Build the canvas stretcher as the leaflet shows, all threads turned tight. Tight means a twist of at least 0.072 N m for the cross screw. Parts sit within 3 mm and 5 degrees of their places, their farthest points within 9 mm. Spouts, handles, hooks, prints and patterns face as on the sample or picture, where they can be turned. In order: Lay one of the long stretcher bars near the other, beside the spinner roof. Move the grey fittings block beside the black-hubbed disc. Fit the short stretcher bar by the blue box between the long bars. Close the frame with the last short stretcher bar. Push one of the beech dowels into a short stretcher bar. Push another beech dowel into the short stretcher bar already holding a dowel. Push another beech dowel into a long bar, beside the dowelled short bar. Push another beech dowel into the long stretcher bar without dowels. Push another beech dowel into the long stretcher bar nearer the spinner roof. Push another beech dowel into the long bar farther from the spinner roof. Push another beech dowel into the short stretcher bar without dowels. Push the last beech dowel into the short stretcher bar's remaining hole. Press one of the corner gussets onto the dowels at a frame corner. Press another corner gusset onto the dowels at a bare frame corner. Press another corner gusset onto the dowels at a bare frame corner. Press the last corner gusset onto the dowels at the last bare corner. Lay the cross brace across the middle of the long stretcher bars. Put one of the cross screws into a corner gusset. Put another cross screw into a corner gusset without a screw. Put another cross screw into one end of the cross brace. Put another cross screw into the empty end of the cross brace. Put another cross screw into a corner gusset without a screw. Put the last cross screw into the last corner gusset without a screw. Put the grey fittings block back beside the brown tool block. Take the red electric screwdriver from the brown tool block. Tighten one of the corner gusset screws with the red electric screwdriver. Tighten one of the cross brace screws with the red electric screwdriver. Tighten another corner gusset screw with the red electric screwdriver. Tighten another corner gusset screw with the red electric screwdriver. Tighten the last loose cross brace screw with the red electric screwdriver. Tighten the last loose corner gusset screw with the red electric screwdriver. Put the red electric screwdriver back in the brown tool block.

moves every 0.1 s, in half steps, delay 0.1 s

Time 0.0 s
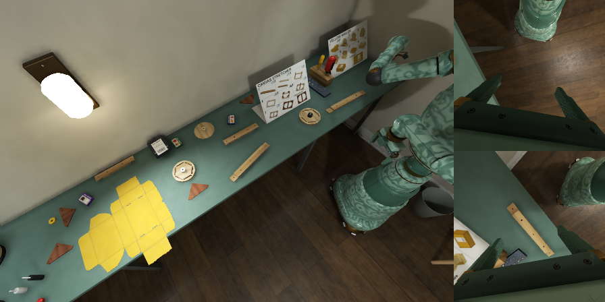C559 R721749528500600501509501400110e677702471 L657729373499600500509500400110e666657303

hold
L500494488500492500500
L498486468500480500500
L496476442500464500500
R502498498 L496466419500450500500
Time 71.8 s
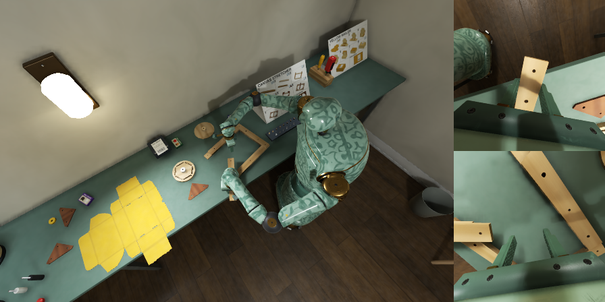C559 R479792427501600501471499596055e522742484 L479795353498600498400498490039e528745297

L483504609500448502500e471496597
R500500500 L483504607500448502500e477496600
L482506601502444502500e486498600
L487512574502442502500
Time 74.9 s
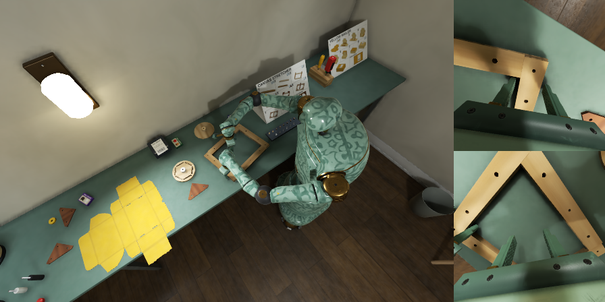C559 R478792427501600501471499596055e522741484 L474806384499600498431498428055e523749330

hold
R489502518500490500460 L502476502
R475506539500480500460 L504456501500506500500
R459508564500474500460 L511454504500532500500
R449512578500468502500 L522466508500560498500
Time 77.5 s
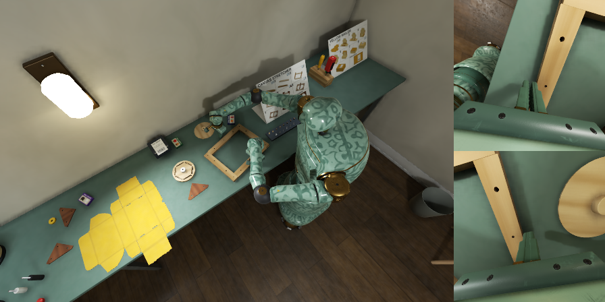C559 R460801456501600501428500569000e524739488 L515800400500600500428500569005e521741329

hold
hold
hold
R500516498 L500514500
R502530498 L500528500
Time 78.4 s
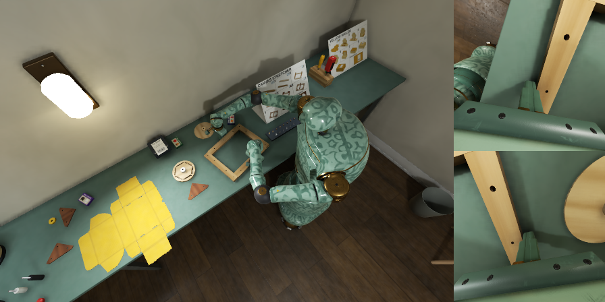C559 R460806455501600501428500569000e524742487 L515806401500600499428500569000e521745329

R509498492 L491500508
R509498492 L493498507
hold
hold
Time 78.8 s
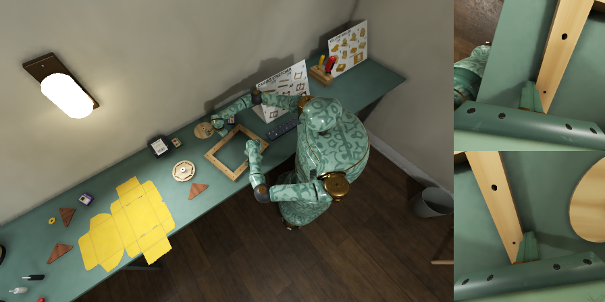C559 R461807454501600501428500569000e524743488 L513806402500600499428501569000e522745331

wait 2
R500498500 L502498500
R497496505 L507494495
R495482505 L509482492
R496468503 L505468495
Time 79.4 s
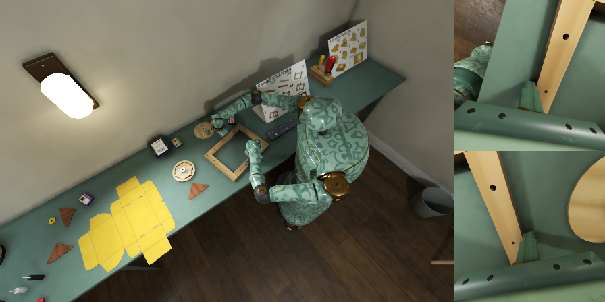C559 R461806454501600501428500569000e524742487 L514805402500600499428500569000e522745330

R498466502 L504468497
R500474502 L502476500
R500486502 L502486500
hold
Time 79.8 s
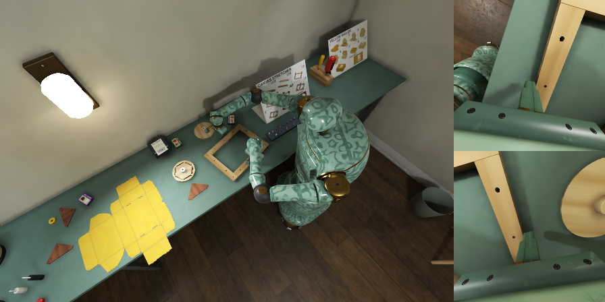C559 R460800455501600501428500569000e524739488 L514800401500600500428500569000e521741329

hold
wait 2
R502478500 L502486487
R502458500e501486506 L503472471
R500454500 L504468442
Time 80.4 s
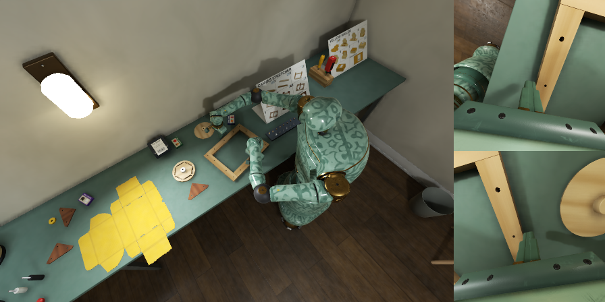C559 R460799455501600501428500569000e524738488 L515799400500600500428500569000e521740328

R502468498 L508476419
R500482498 L507484403
L508488399e523498400
R502498500 L508492399
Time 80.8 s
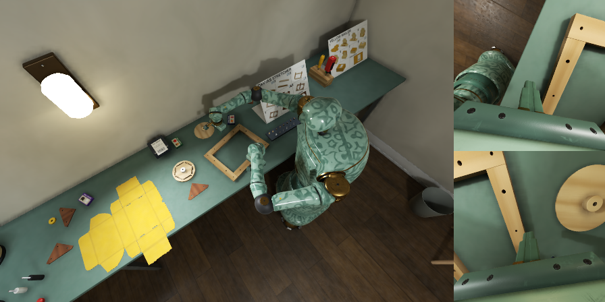C559 R460792455501600501428500569000e524736489 L515794385499600500428500569000e522737313

L510494397
L509496395
L509496395
L508496399
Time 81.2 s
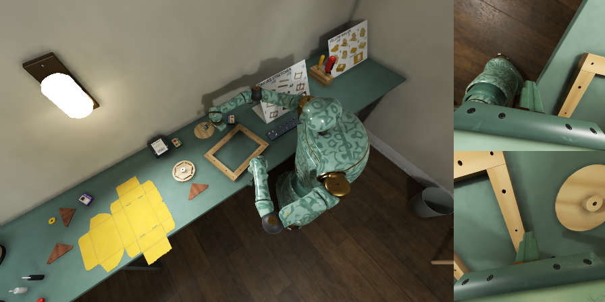C559 R460792455501600501428500569000e524735489 L517792364499600500428499569000e529736292

L508496401
L507496413
L508498430
L506498452
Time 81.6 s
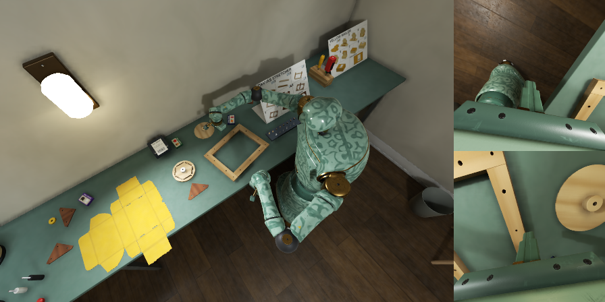C559 R460792454501600501428500569000e524735489 L518791342499600500428499569000e543734272

L503498471
L501498486
hold
hold
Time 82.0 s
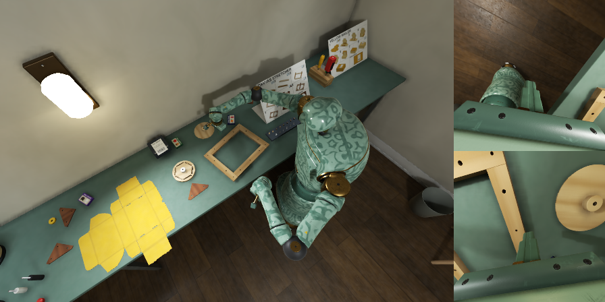C559 R460792455501600501428500569000e524735489 L518791336500600500428500569000e546733270

hold
B501502498
B502506493
L500500500 B505513485
B507521476
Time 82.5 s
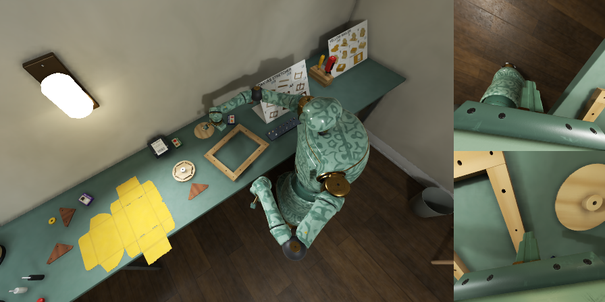C559 R461792455501600501428500569000e524735488 L518791336500600499428500570000e545733269

B510528467
B513534459
B516540452
B518546446
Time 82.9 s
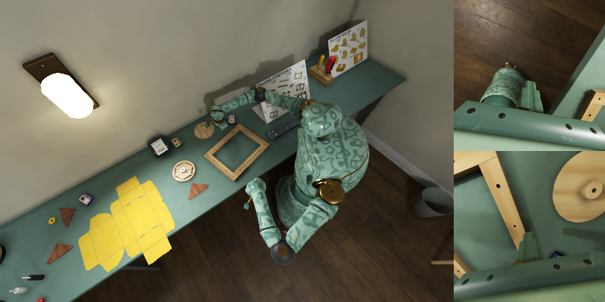C559 R464792458501600501435500576000e530735485 L510791334499600499435500576000e531733265

B521551439
B523555434
B524559430
B526562426
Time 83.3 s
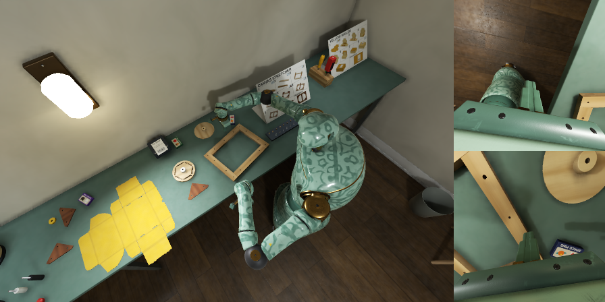C559 R470792463501600500448500586000e540735479 L494791333499600500449500586000e503733262

B527564423
B528565422
B528567420
B528567420
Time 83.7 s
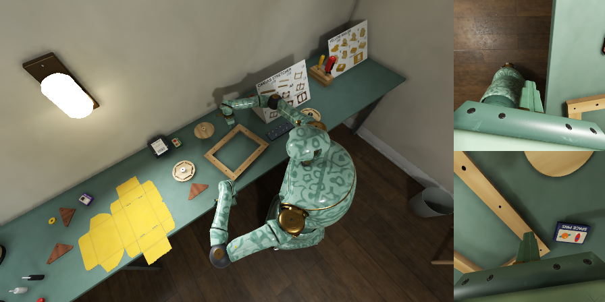C559 R479792467501600500469500595000e550735468 L474791336499600500469500595000e467733264

B527565422
B527564423
B526562426
B525558430
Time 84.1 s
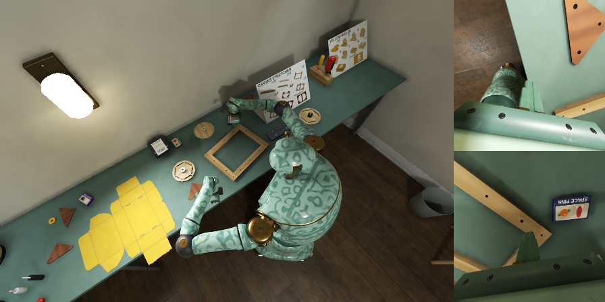C559 R489792470501600500491500600000e559735454 L455791343499600500492500600000e431733274

B523554435
B520550441
B517545446
B515540453
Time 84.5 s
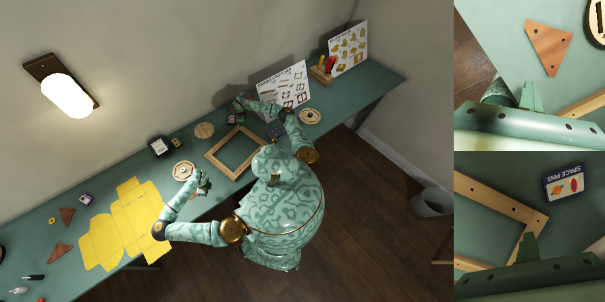C559 R497792470501600499510500599000e563735441 L439791352499600500511500599000e404733289

B513534460
B510527469
B508520476
B505513485
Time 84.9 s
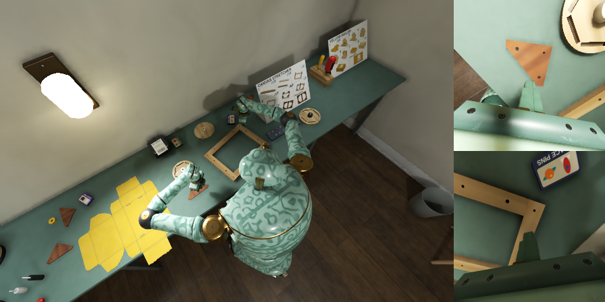C559 R503792470501600499522500598000e565735433 L431791359499600500523500597000e388733301

B502506493
hold
hold
hold
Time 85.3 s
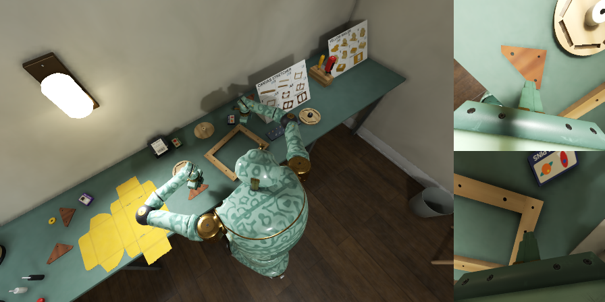C559 R504792469501600499525500597000e565735431 L429791361499600500525500597000e385733304

hold
R519500494500500500522
R543504488
R568508482
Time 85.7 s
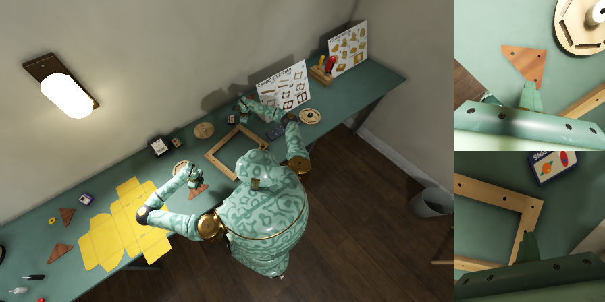C559 R505792469501600499525500597002e566735431 L429791361499600500525500597000e385733304

R583510477
R593508473
R599510472
R599510472
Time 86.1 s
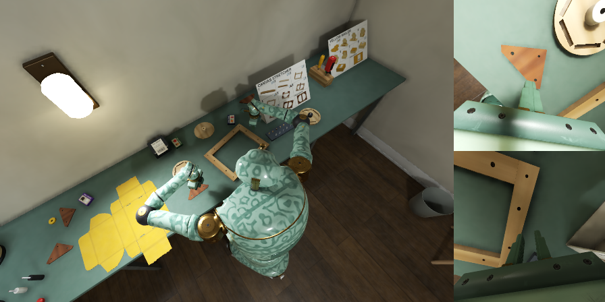C559 R521794464501600499525500597022e584736428 L429791361499600500525500597000e385733304

R597512472
R583510477
R568510482
R539514489
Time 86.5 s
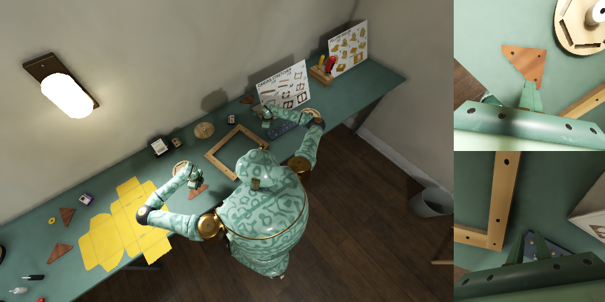C559 R541797459501600499525501597022e601736420 L429791361499600500525500597000e385733304

R515518495
hold
hold
hold
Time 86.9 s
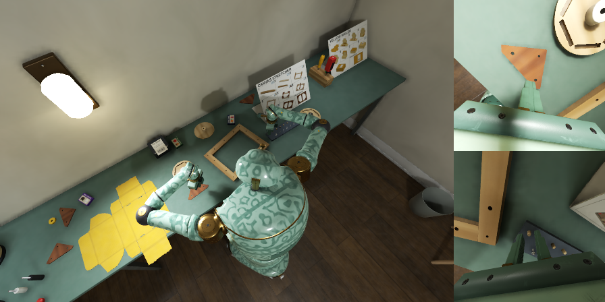C559 R546800457501600499525501597022e605736418 L429791361499600500525500597000e385733304

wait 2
R500508498
R500516498
R500516498
R500512500
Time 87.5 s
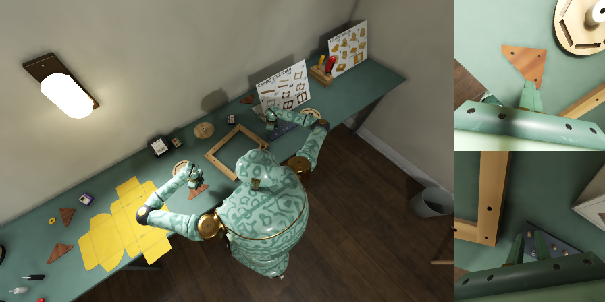C559 R546801457501600499525501597022e605737418 L429791361499600500525500597000e385733304

hold
hold
hold
R500500498502500500478
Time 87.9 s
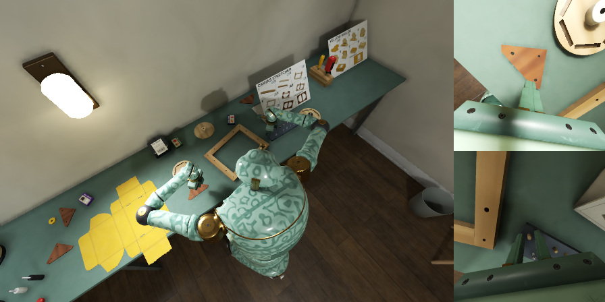C559 R546803457501600499525501597022e605737418 L429791361499600500525500597000e385733304

hold
R500500500500500500500
hold
hold
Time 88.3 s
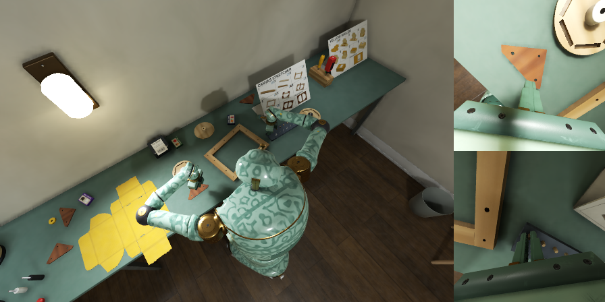C559 R546803457501600499525501597006e605737418 L429791361499600500525500597000e385733304

hold
R500478498
R493460495
R466460480
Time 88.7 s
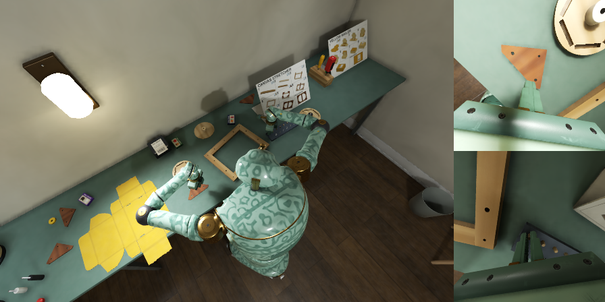C559 R545802457501600499525501597006e605737418 L429791361499600500525500597000e385733304

R434474463
R412486453
R406494450
R406498450
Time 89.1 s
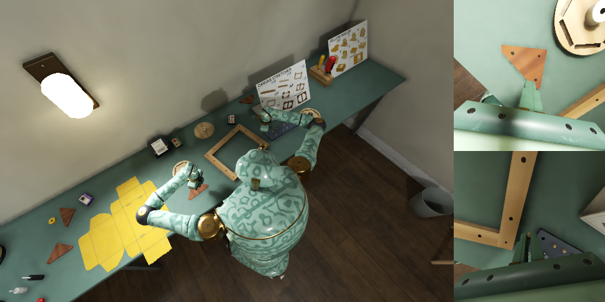C559 R534796451501600499525500597006e599736422 L429791361499600500525500597000e385733304

R405498448
R405498448
R405498448
R403500448
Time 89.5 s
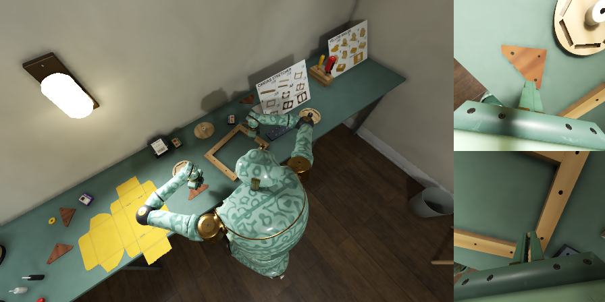C559 R514795441502600499525500597006e584739427 L429791361499600500525500597000e385733304

R405500448
R405500448
R407498448
R405498448
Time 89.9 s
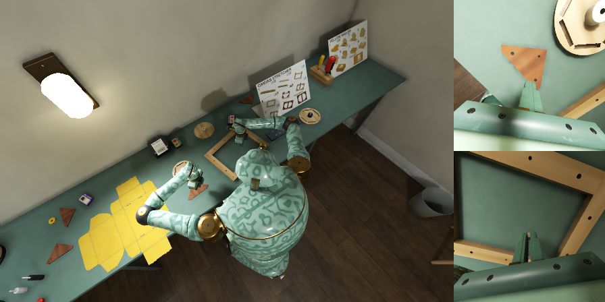C559 R491796429502600500525500597006e561741430 L429791361499600500525500597000e385733304

R405498448
R405498448
R405498448
R406500450
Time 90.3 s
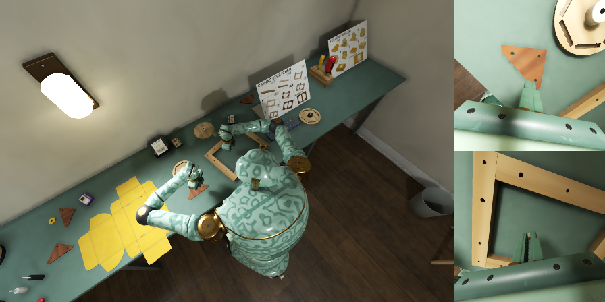C559 R474795420502600500525499597006e545742428 L429791361499600500525500597000e385733304

R410500451
R419502456e421508459
R435504465
R464512478
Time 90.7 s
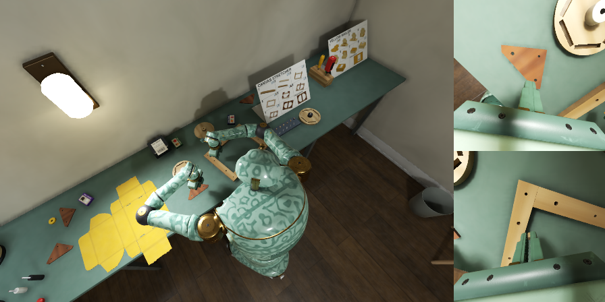C559 R455796411502600500525499597006e526742420 L429791361499600500525500597000e385733304

R488516492
R500512500
hold
hold
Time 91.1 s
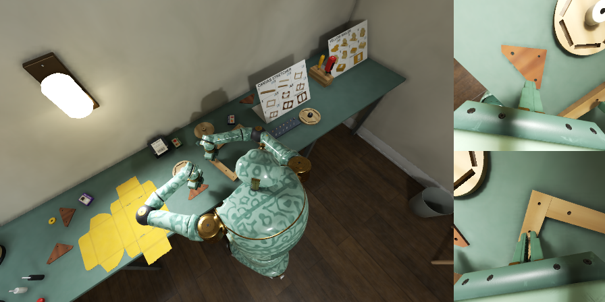C559 R450798408502600501525499597006e521744417 L429791361499600500525500597000e385733304

hold
hold
hold
hold
R502500500
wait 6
R502504500
R502510498
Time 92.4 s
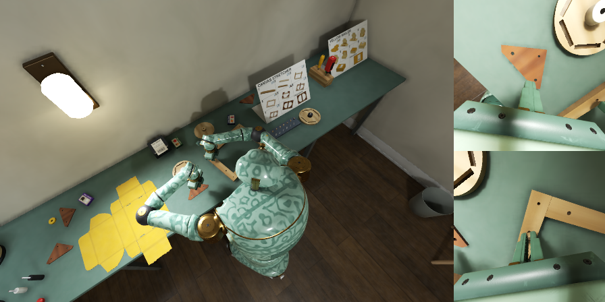C559 R450798408502600501525499597006e522744417 L429791361499600500525500597000e385733304

R502512498
R502510500
R502510500
R502512500
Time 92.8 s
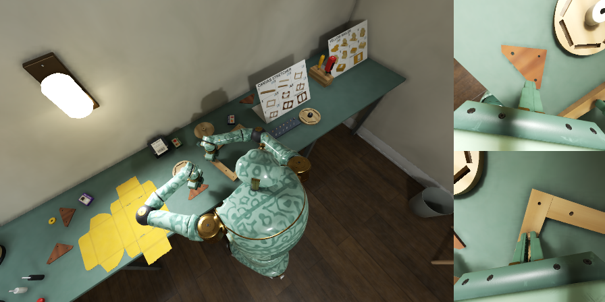C559 R451801408501600500525499597006e522745417 L429791361499600500525500597000e385733304

hold
hold
hold
R500504500500500500510
R500500500
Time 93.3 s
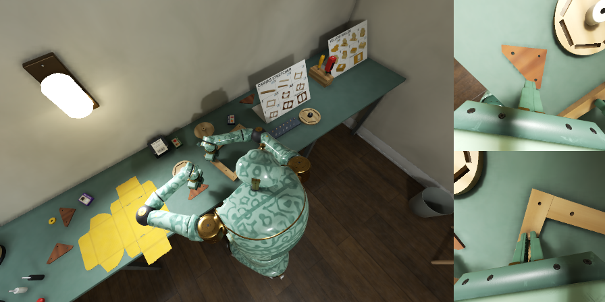C559 R451801408501600501525499597006e522746417 L429791361499600500525500597000e385733304

R500498500
R502492498
R502484498
R502476500
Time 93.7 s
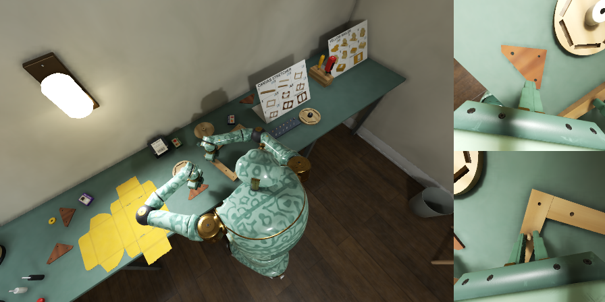C559 R451801408501600501525499597016e522745417 L429791361499600500525500597000e385733304

R502480500
hold
hold
R500500500
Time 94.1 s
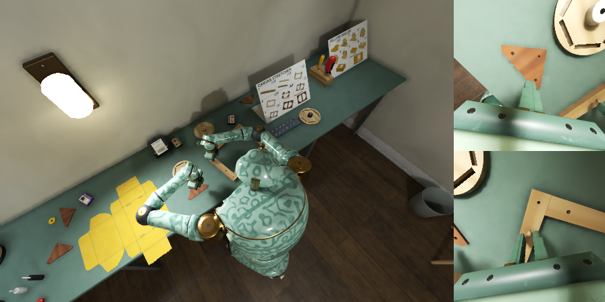C559 R451798408501600501525499597016e522743418 L429791361499600500525500597000e385733304

R500500500500500500484
hold
hold
hold
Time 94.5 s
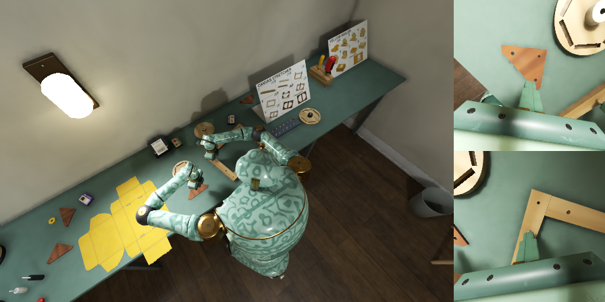C559 R451798408501600501525499597000e522743418 L429791361499600500525500597000e385733304

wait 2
R500506500
R500514500
R500518500
R502518500
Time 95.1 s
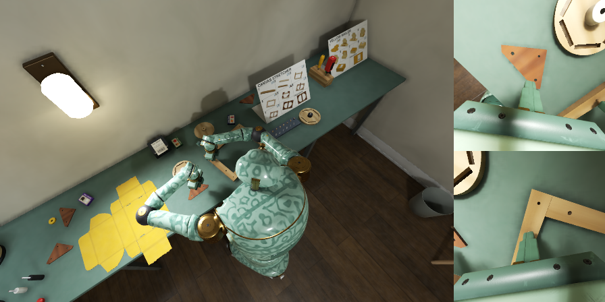C559 R451799408501600501525499597000e522744417 L429791361499600500525500597000e385733304

R502524500
R502530502
R502534502
R504536501
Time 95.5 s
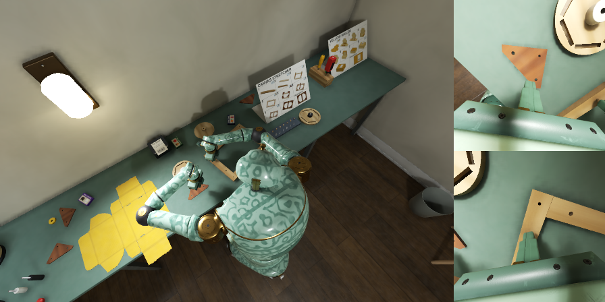C559 R450800408500600501525499597000e522745417 L430791361499600500525500597000e385733304

R504534501
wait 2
R502516502
R502500500
R502490500
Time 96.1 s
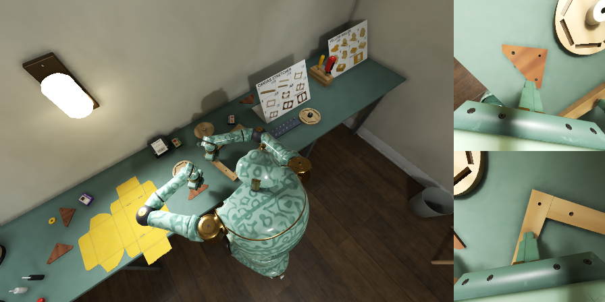C559 R450801408501600501524499597000e522745417 L430791361499600500525500597000e385733304

R504482501
R518480507
R538486520
R563492535e561504532
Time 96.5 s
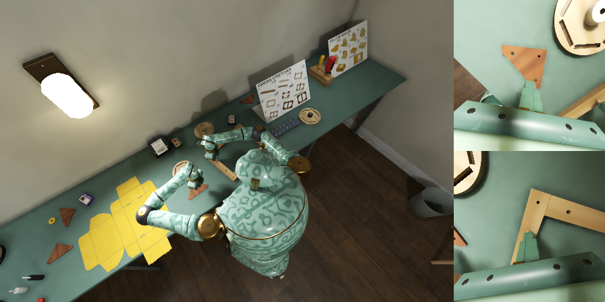C559 R452798409501600501525499597000e523743419 L429791361499600500525500597000e385733304

R581496544
R594498550
R597498552
R599500551
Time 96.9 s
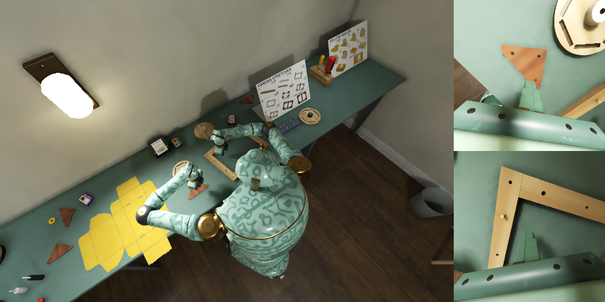C559 R467797417501600501525499597000e539744426 L429791361499600500525500597000e385733304

R599500551
R599500551
R597500552
R597500552
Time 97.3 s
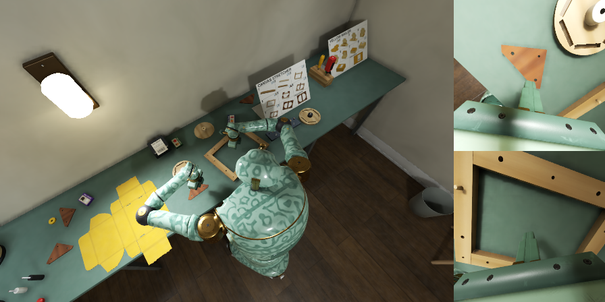C559 R488797428501600500525500597000e560742430 L429791361499600500525500597000e385733304

R597500552
R597500552
R597500552
R597498554
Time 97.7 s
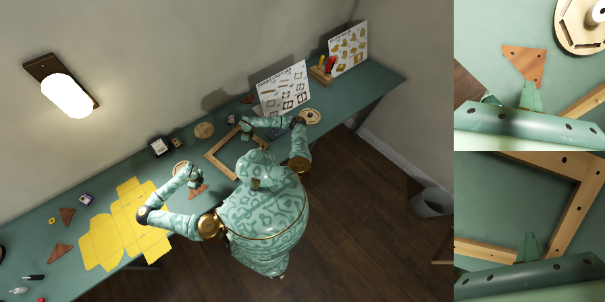C559 R508797438501600500525500597000e579740428 L429791361499600500525500597000e385733304

R597498552
R597500552
R597500552
R597500552
